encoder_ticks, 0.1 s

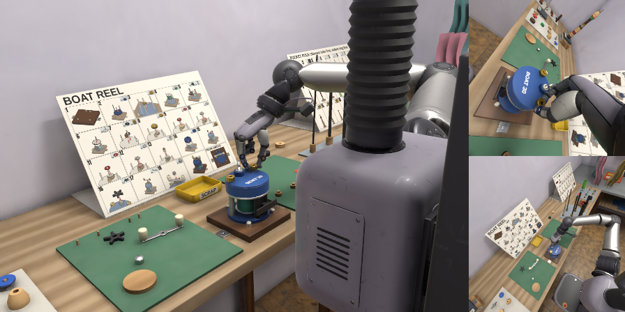R joints 143 76 48 121 -58 -61 -28, 402 -165 110, -1 -1 -100, 42 91 -1, 5, tips 13 26 104, 13 51 105, 6 37 55, -9 34 49. Torso joints 597. Base. Camera -158 409 429, 69 -64 -35, -69 -72 -5
3681,2913,2595,3425,1386,1356,1725,5,13,26,104,13,51,105,6,37,55,-9,34,49,597,0,0,2048

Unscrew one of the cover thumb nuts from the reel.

3573,2804,2652,3280,1597,1217,1284,0,14,37,101,15,40,101,6,38,53,-9,35,47,596,0,0,2048
